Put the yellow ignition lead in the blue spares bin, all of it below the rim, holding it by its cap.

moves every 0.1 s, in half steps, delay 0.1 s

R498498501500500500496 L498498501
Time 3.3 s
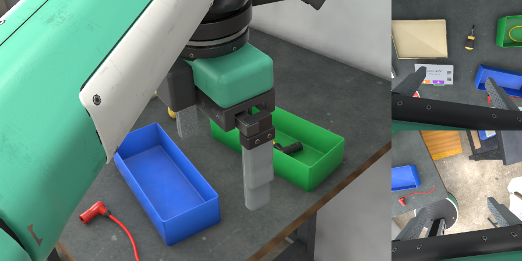C538 R497581339500600500550500413110e457538255 L462599473499600500549500413110e373558497

R502504512
R506514530501502497493
R514526552
R523536573502502495492
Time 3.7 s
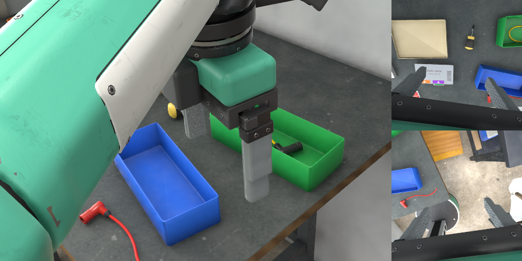C538 R499584344500600500549500413099e459537260 L462599473499600500549500413110e373558497

R527544586502504495500e532488576 L496500501
R529548591502504493491
R530546593504504492500
R530548593504504494492
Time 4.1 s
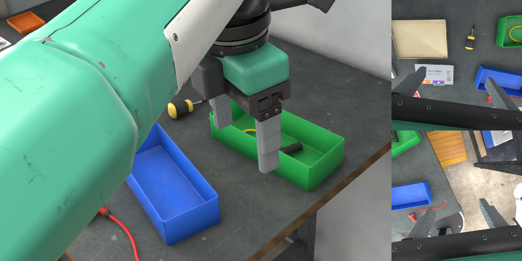C538 R505592361504600501547499412082e464536272 L462599473499600500549500413110e373558497

R530548593504504494500
R530548593504504492492e527510597
R530548593504504492500e523512598
R530548593504504492492e521520598
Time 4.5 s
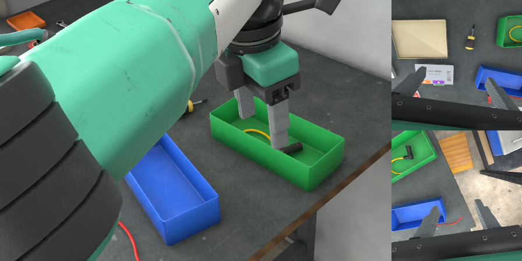C538 R512603380507600503545499411066e470537290 L462599473499600500549500413110e372558497

R532548593504504492500e517528600 L497498499
R532548593504504492492e513534601
R532548593504504494500e510540602
R529546591504504494494
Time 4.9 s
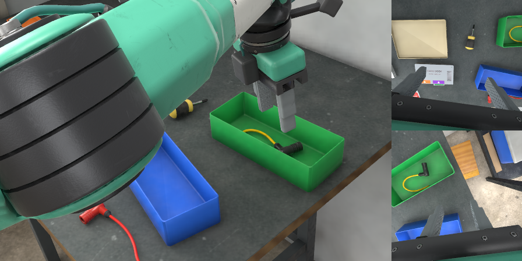C538 R519615402512599505542500409050e474544315 L462599473499600500549500413110e372558497

R530548587504504492500
R528550583
R526556576502502495500
R520560565
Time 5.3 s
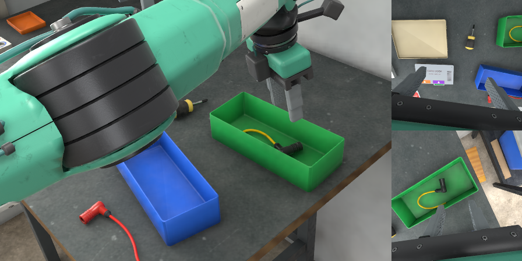C538 R526626420515599506540500408044e474554335 L462599473499600500549500413110e372558497

R517552549
R511540532
R506522517
R502508506
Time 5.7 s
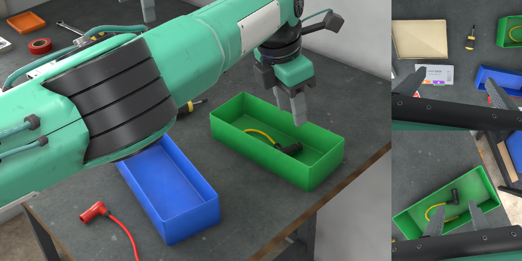C538 R528636428515599506539500408044e473563345 L462599473499600500549500413110e372558497

hold
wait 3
R497498497
R496496495
hold
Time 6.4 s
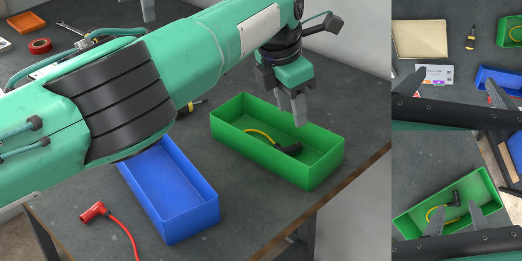C538 R528636428516599507539500408044e473563345 L462599473499600500549500413110e372558497

hold
hold
R499516498
R500536500
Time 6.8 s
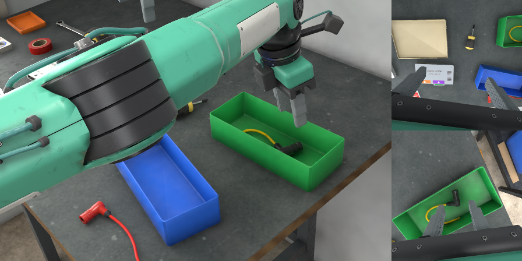C538 R528636428516599507539500408044e473564345 L462599473499600500549500413110e372558497

R501556504
R500566506
R499562504
R500550500
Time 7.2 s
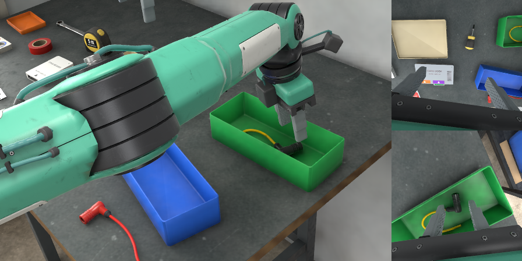C538 R529648429516599506539500408044e473572348 L462599473499600500549500413110e372558497

R499538498
R499528498
hold
R497502499
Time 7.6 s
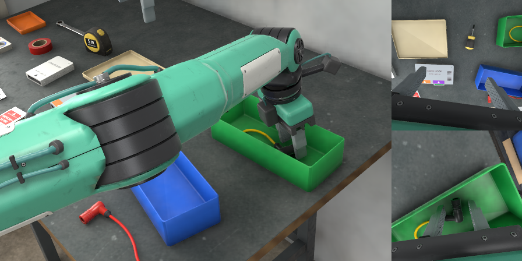C538 R529656429516599507539500408044e472576349 L462599473499600500549500413110e372558497

hold
R497498497502500499460
R499498496502500499460
R499498496500500500460
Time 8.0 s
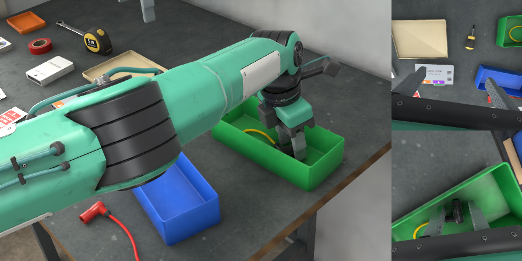C538 R529656429516598507539500408031e473576348 L462599473499600500549500413110e372558497

R497498499500500500480
hold
hold
hold
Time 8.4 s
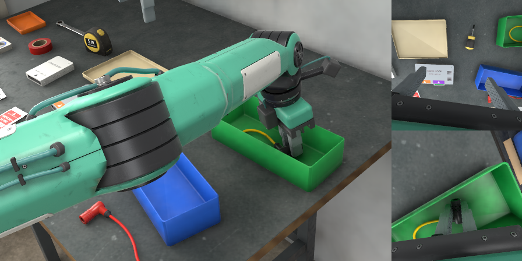C538 R529656430516598507539500408017e473576349 L462599473499600500549500413110e372558497

hold
R499474496e496488506
R499450496
R499422498
R492412496500502500500
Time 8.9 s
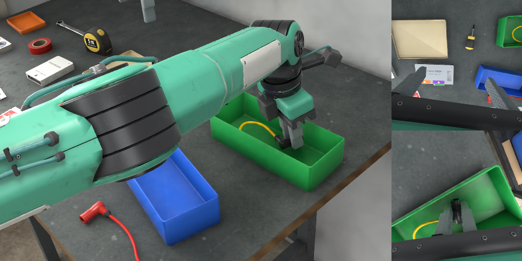C538 R529650429516598507539500408017e473572348 L462599473499600500549500413110e372558497

R478412486502506495500
R457424474508512491500
R434448461513520487500
R415472451516526484500
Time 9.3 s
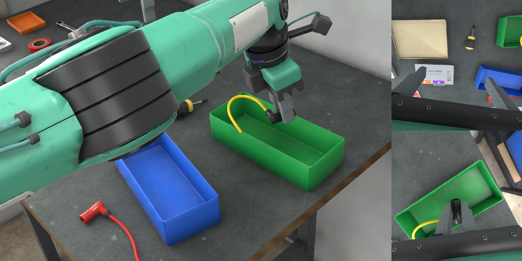C538 R521632425523597510531503405017e474554335 L462599473499600500549500413110e372558497

R405486446517528482500e499436424
R405488446517528482500e496450434
R406490448515526482500e501474441
R409492451516524484500e500482456
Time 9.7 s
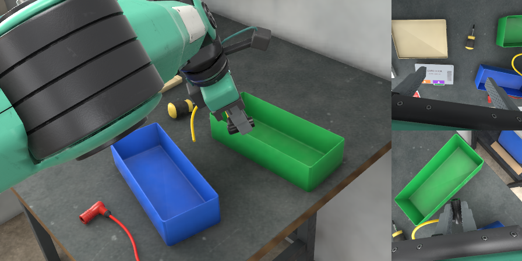C538 R502630414539591515513511401017e473542320 L462599473499600500549500413110e372558497

R417498454511518488500
R426504458506512492500
R440510468
R458512476
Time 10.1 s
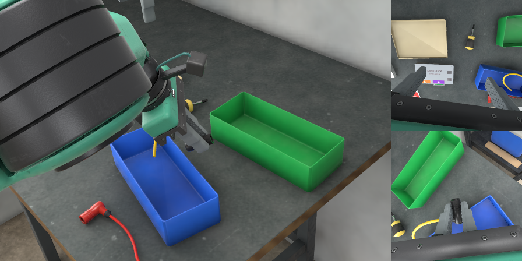C538 R486630406547587517505516401017e472538315 L462599473499600500549500413110e373558497

R476508487
hold
hold
hold
hold
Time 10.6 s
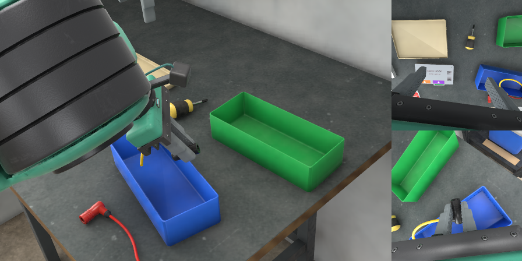C538 R484631404546587516505516401017e472538315 L462599473499600500549500413110e373558497

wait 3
R495518498503500501500
R490536495504500501500
R487546492e508524512
R487542492e508522512
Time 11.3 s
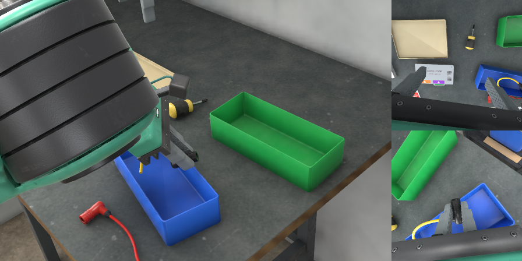C538 R482638404546587518505518402017e473541315 L462599473499600500549500413110e372558497

R485540493498500505500e515538506
R487536494495500510500e520554497
R494532496493500517500
R497528497490500520500
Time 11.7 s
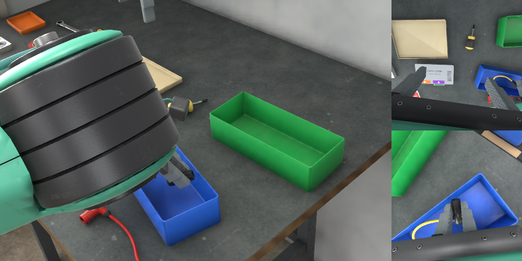C538 R480646403540591515503515401017e477550315 L462599473499600500549500413110e372558497

R496524499489500523500
R496524499487500524500
R497524499487500524500
R497524499488500521500
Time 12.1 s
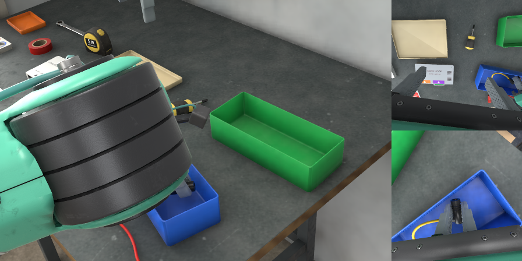C538 R480651403526596507502507400017e477553317 L462599473499600500549500413110e372558497

R499524498492500513500
R499524496496500508500
R499514496
hold
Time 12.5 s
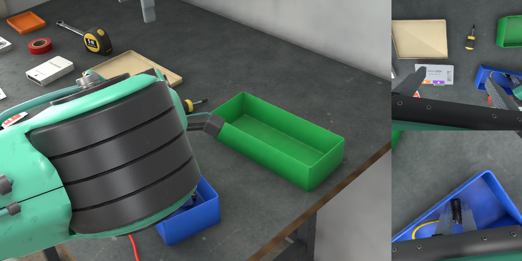C538 R480656403517599503501502400017e479558318 L462599473499600500549500413110e372558497

hold
hold
R497500499500500500512
hold
hold
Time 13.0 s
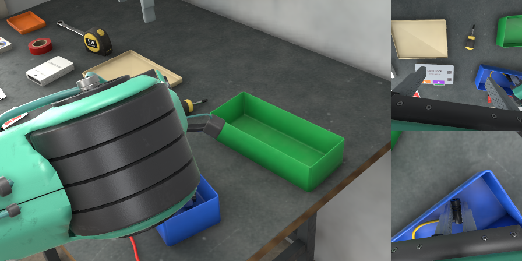C538 R479656403517598503501503400028e479558319 L462599473499600500549500413110e372558497

hold
R499486498
R499466498
R494438496
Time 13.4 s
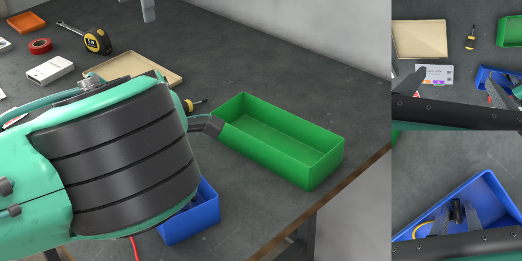C538 R480654403517598503501503400029e478557318 L462599473499600500549500413110e372558497

R485414493e488452483
R480398490500500500526
R477398489
R482412489500500500533
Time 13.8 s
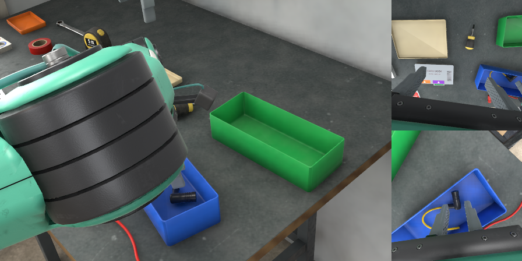C538 R477637401517598503502503400048e475546312 L462599473499600500549500413110e372558497

R487436494
R492462496
R497482497
hold
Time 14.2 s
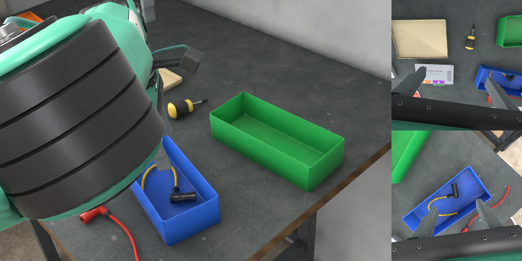C538 R475625400517598503502503400070e474542310 L462599473499600500549500413110e373558497

hold
hold
hold
hold
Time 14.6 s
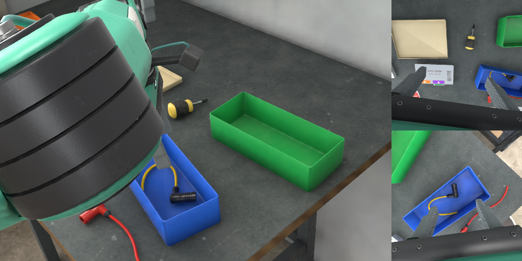C538 R475625400517598503502503400070e474542309 L462599473499600500549500413110e373558497

hold
hold
hold
hold
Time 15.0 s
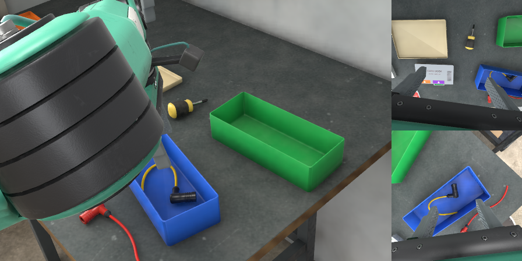C538 R475625400517598503502503400070e474542310 L462599473499600500549500413110e373558497

done
